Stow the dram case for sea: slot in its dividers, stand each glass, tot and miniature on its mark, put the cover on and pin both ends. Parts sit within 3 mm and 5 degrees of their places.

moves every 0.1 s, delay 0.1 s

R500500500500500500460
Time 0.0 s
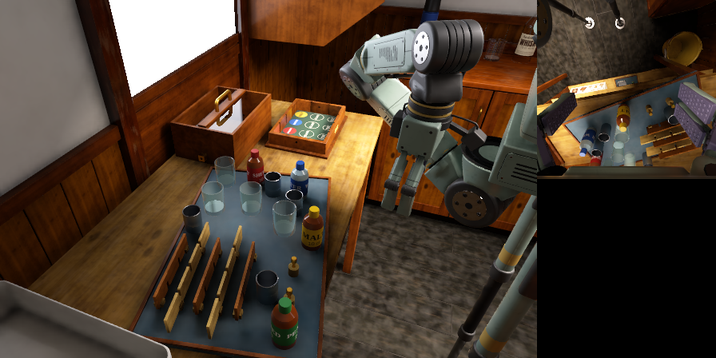C537 R559605377500600500444500417120e556584458

R495503500500502500460
R486507500500505500460
R475512500500510500460
R465518500500514500460
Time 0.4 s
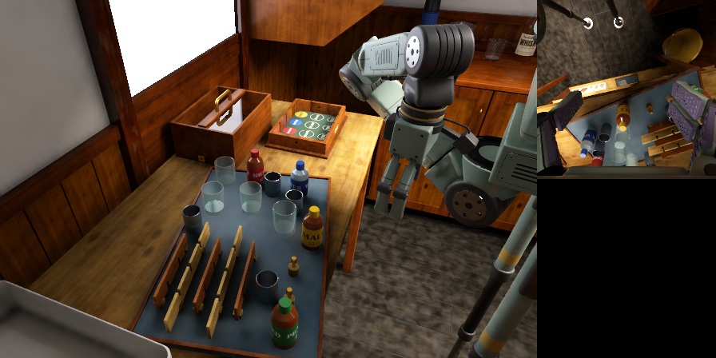C537 R555607377500600500440500420104e555584459

R459521500500517500460
R457522500500517501460
R456522500500518501460
R455523500500518501460
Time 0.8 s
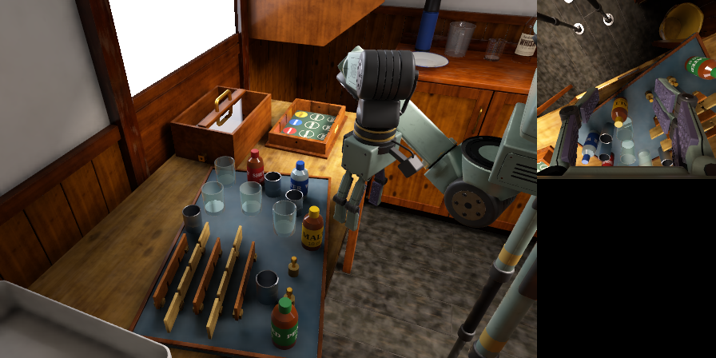C537 R538616377501600500422501437068e555587460

R456522500499517501461
R456523500499517501500
R455523500500518501500
R456522500500518501500
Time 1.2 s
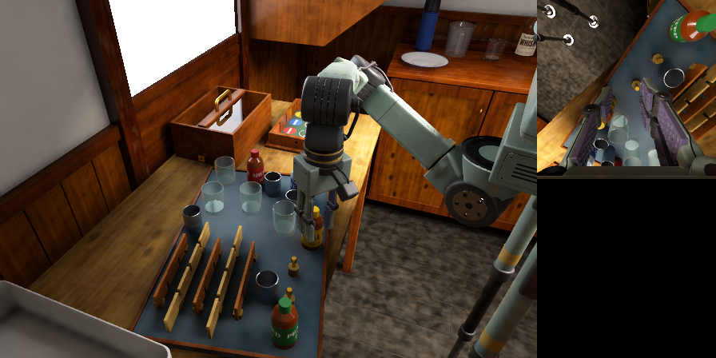C537 R519626378501600500409501459032e552589459

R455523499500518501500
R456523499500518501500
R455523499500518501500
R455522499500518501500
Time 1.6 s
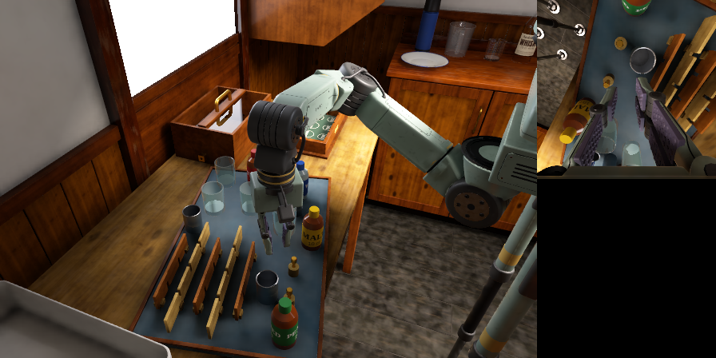C537 R498637378501600500401501488024e545593452

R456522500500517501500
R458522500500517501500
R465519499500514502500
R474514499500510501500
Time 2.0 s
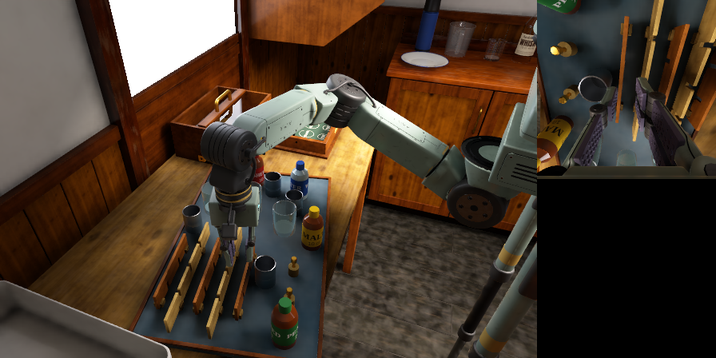C537 R482645378501600500401501510024e540596447

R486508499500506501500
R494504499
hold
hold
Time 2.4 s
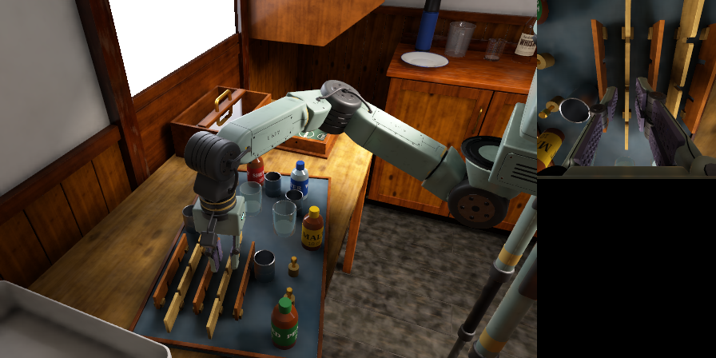C537 R477648378500600500402500517024e537598444

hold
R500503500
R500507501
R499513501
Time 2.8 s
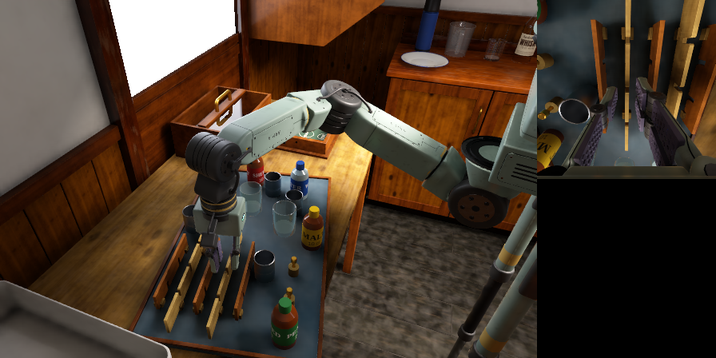C537 R477649378500600500401500517024e537598444

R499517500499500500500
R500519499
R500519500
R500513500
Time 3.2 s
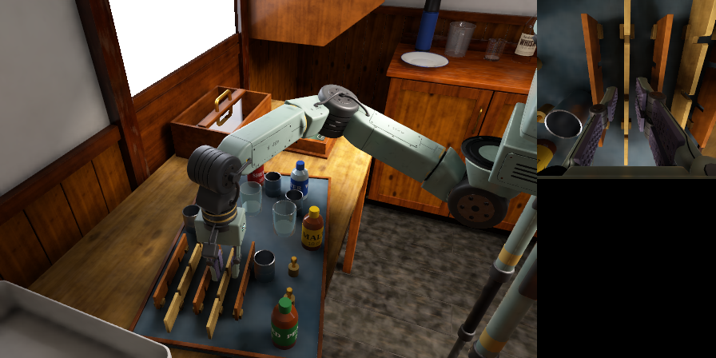C537 R477656378500600500401500517024e536601445

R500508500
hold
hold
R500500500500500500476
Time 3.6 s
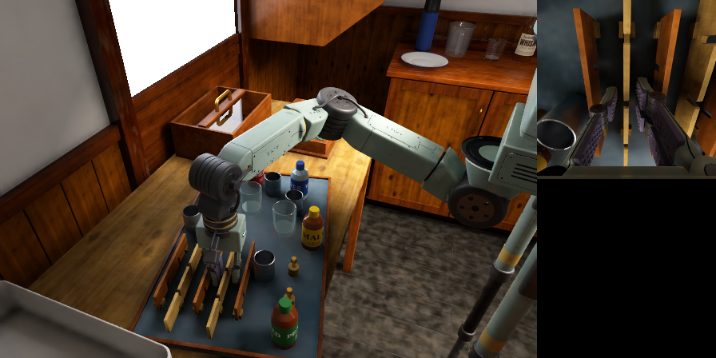C537 R477659378500600499401500517024e536603446

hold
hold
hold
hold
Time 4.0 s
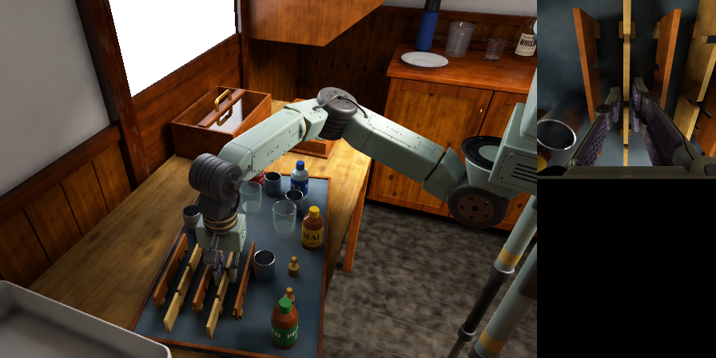C537 R476659378500600499401500517006e536603446

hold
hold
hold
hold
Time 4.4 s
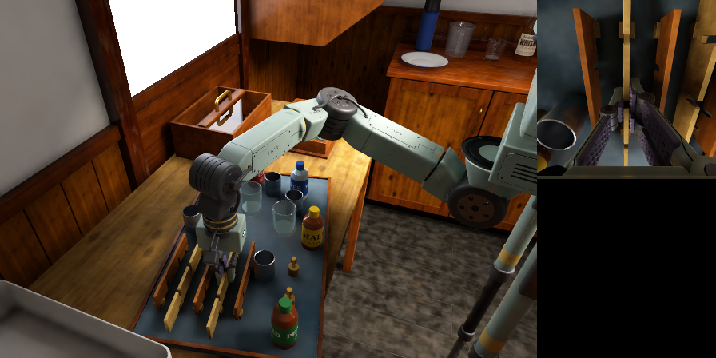C537 R476659378500600499401500517005e536603446

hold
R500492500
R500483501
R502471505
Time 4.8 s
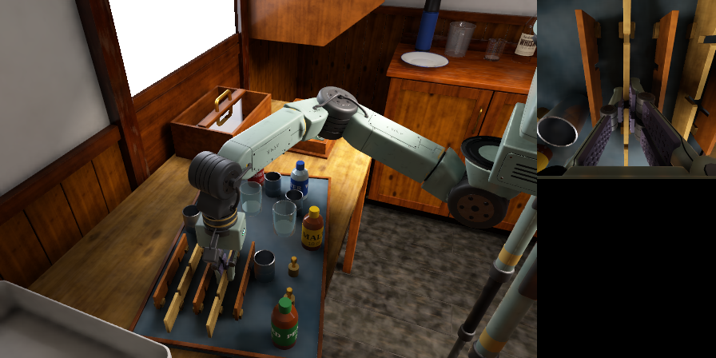C537 R476657378500600499401500517005e536603446

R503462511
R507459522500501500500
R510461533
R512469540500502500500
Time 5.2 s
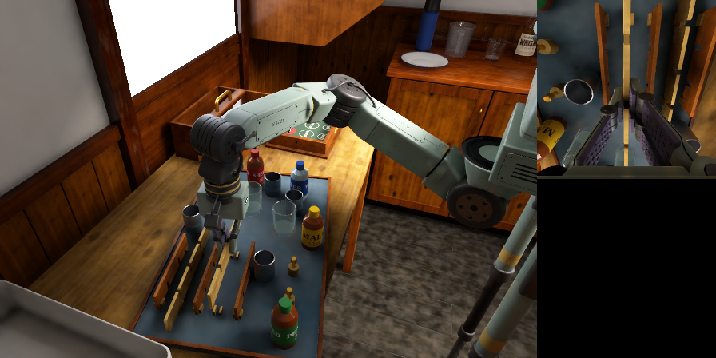C537 R479642385500600499402500518005e540596448

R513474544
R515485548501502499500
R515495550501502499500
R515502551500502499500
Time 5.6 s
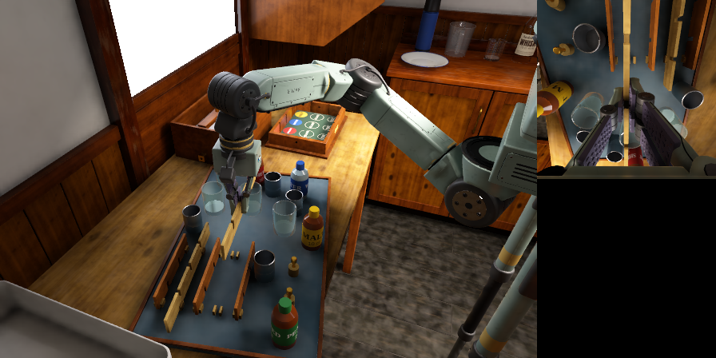C537 R485632407499600500402499521005e554592463

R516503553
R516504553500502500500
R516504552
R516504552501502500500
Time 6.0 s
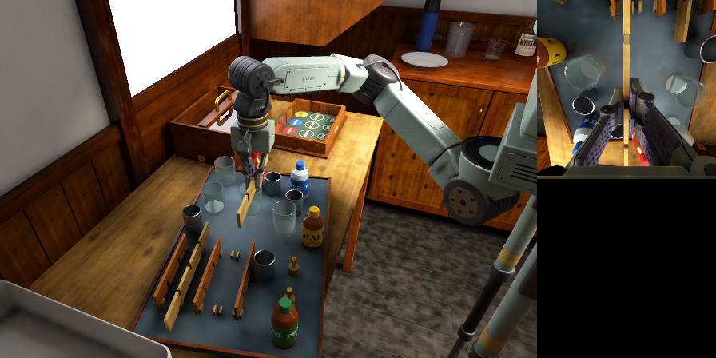C537 R492634427499600499403500523005e564594473

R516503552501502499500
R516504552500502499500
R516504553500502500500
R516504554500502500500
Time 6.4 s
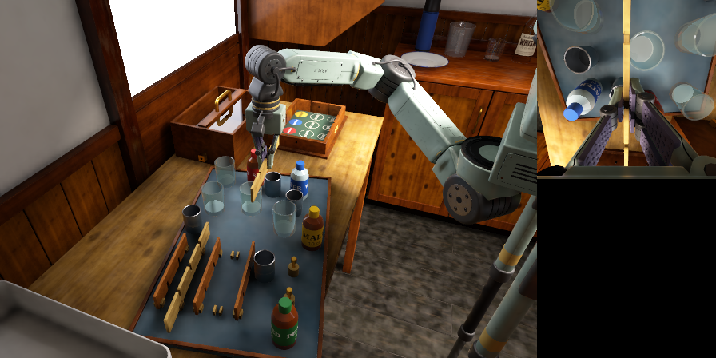C537 R499636449500600499403500526005e578597482

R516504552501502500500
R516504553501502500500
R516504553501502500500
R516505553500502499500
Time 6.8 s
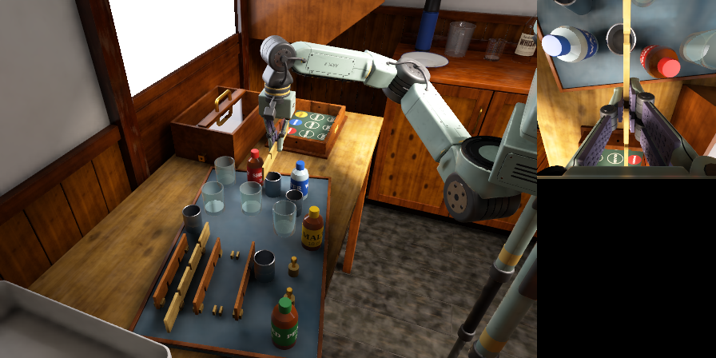C537 R506637472499600499404499529005e590601488

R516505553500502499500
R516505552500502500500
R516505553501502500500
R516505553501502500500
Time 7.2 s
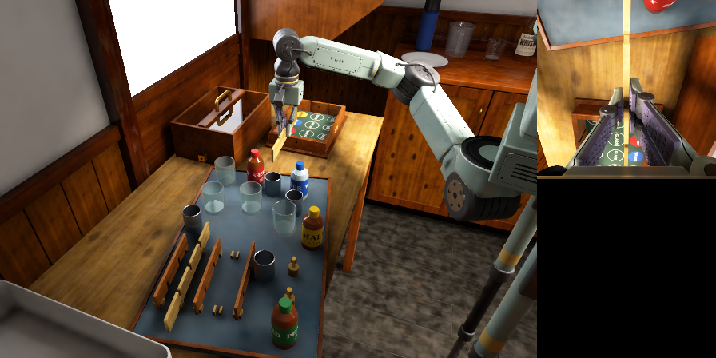C537 R513639495500600499405500531005e598604490

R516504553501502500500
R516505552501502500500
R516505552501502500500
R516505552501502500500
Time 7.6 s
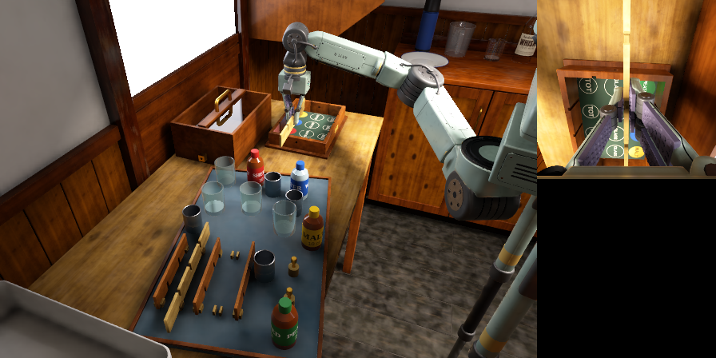C537 R520641517500600499406500534005e602606492

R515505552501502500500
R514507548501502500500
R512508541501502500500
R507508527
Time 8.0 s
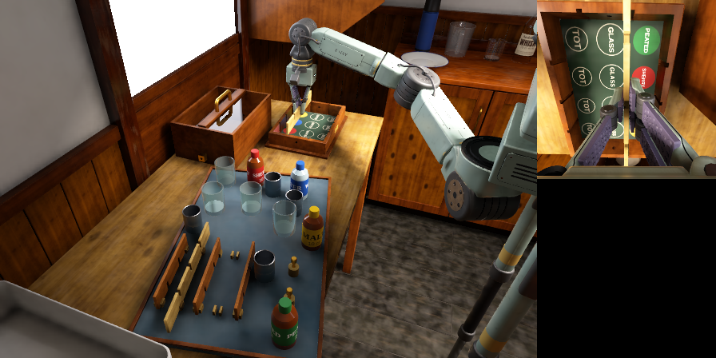C537 R527644538500600499407500537005e600608492

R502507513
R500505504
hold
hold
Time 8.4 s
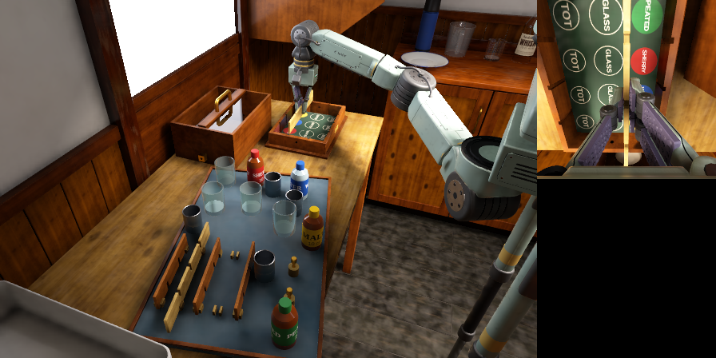C537 R528647544500600500407500537005e598609492

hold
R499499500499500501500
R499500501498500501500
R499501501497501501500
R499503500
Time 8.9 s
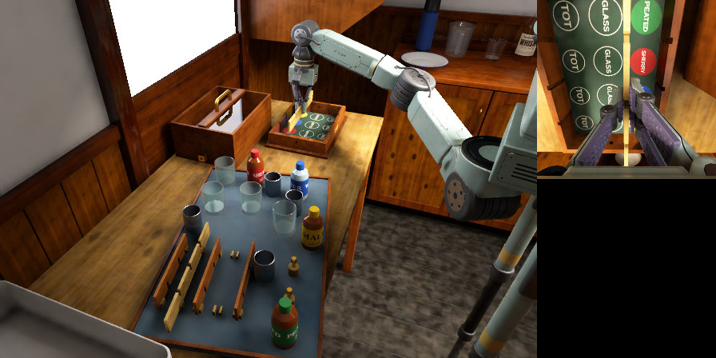C537 R528647544499600498407500538005e598609492

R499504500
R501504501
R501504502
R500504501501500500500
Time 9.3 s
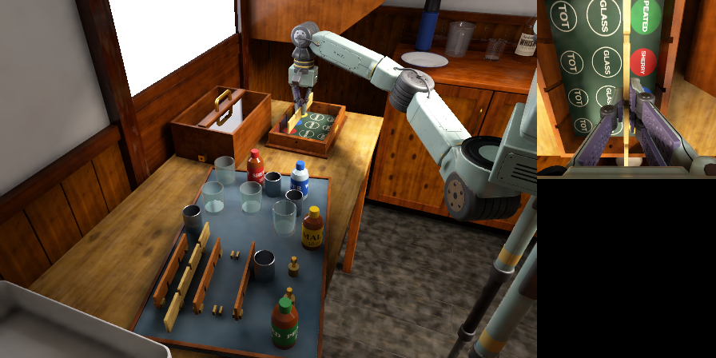C537 R528648544499600497408500538005e597610492

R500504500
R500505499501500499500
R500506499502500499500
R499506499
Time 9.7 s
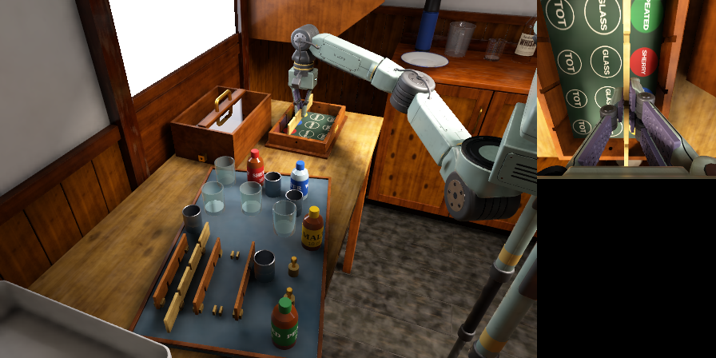C537 R528650544499600498408500538005e598611492

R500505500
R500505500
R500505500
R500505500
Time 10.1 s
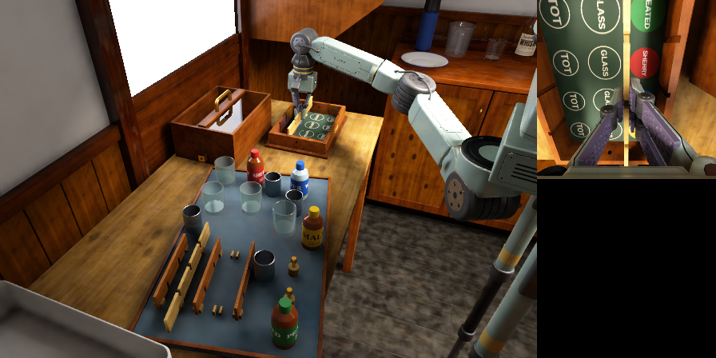C537 R528653544500600500408500538005e599612493

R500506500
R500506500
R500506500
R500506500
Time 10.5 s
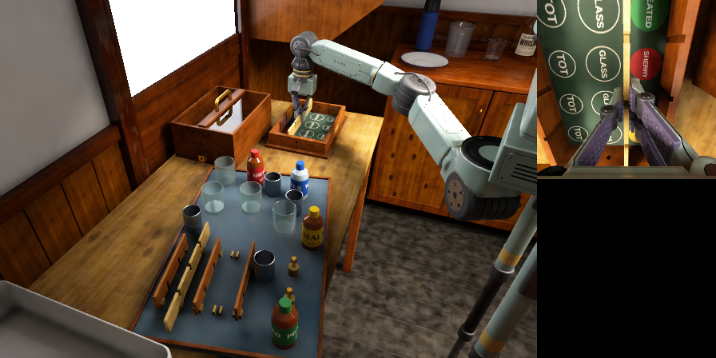C537 R528655544500600500408500538005e600613493

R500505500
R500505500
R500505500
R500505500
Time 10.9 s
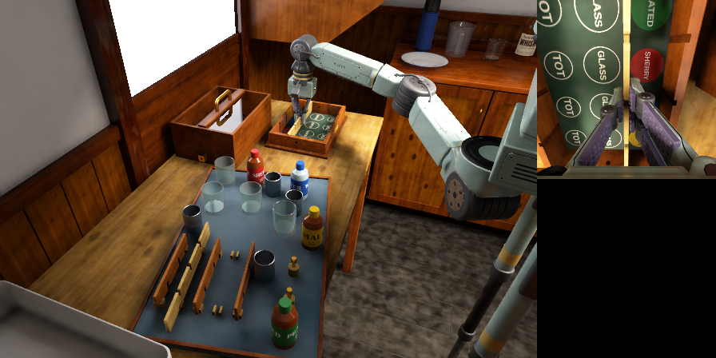C537 R528658544500600499408500538005e600614493

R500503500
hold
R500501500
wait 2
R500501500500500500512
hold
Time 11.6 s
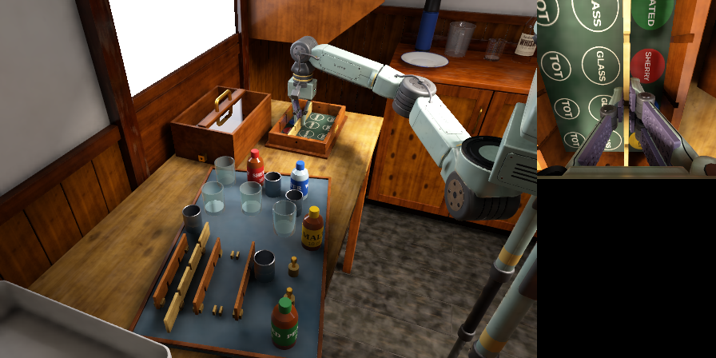C537 R528659544500600500408500538005e601615493

hold
hold
hold
R500493500
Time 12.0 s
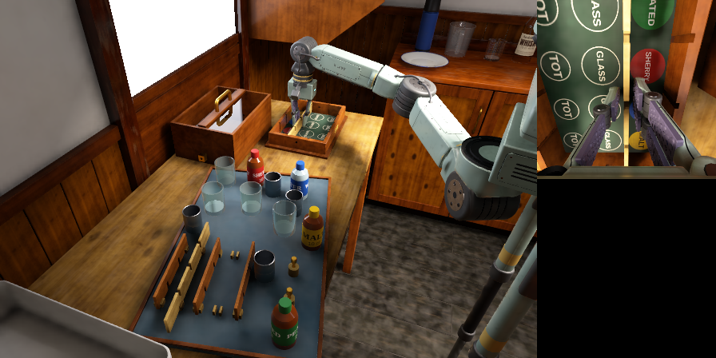C537 R528659544500600500408500538018e601615493

R500483499500500500506
R497473494
R493469485500499500500
R488472473
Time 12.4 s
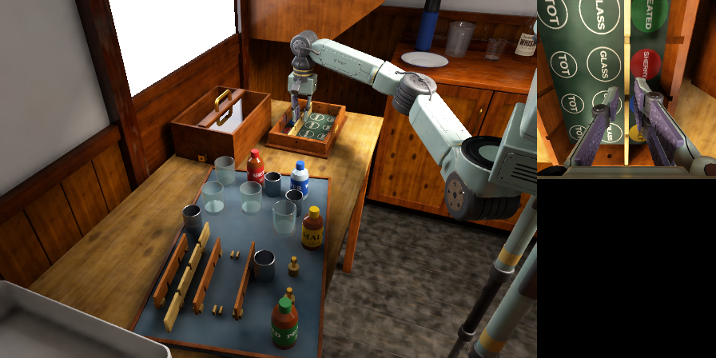C537 R527651542499600500407500538024e599610492

R484480462500498500500
R481486454
R480488452500498500500
R479489451
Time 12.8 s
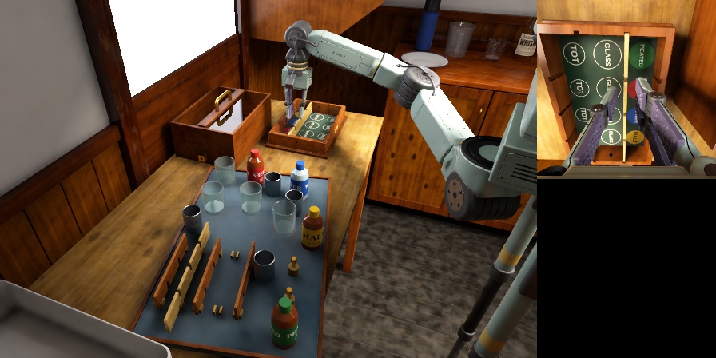C537 R521643528499600500407499536024e600607491

R478489451499498500500
R478488450499498500500
R479489452499498500500
R479489450499498500500
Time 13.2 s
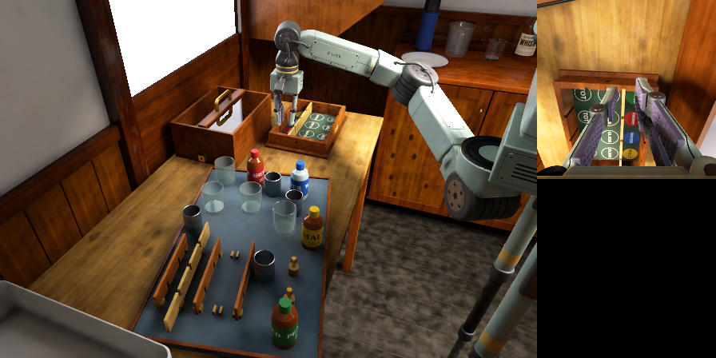C537 R512638508500600500406499533024e597604490

R479489452
R479488451500498500500
R479489452
R479490451499498500500
